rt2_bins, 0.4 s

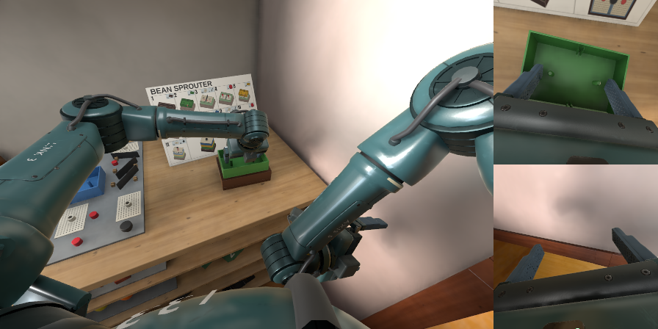R 352 -170 93, 48 -82 -33, 38 -15 91, 110. L 579 162 84, 45 28 -85, 52 -86 0, 100. Base. Camera 110 22 489, 72 19 -67, 26 -97 0

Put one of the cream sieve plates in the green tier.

0 128 128 128 128 128 128 0 99 167 155 118 144 132 116 128 128 128
